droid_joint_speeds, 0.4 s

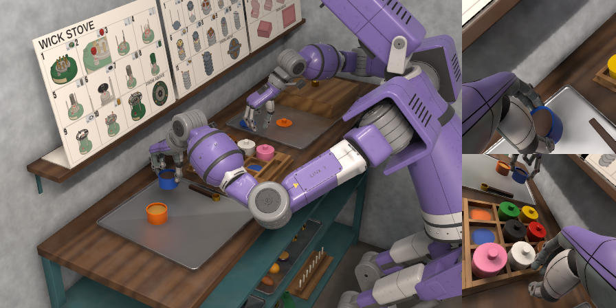R joints 99 47 -68 112 68 -65 17, 524 -85 83, 0 0 -100, 71 71 0, 18, tips 14 30 124, 23 63 125, 6 63 125, -10 40 63. L joints 78 43 -27 90 51 -78 7, 624 282 78, 0 0 -100, -97 24 0, 48, tips 15 -15 125, 24 -77 125, 6 -79 126, -10 -41 60. Torso joints 349. Base. Camera -150 1377 924, 40 -76 -51, -88 -47 1

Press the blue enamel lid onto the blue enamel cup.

[0.01, 0.08, 0.03, -0.74, 0.48, 0.20, -0.90, 0.81, 0.000, 0.000, 0.000, 0.000, 0.000, 0.000, 0.001, 0.002, 0.000, 0.000, 0.001, 0.002, -0.11, -0.05, -0.07, 0.65, 0.08, -0.21, 0.16, 0.65, 0.000, 0.000, 0.000, 0.000, 0.000, 0.000, 0.000, 0.000, 0.000, 0.000, -0.002, -0.003, 0.000, 0.000, 0.000, 0.000]
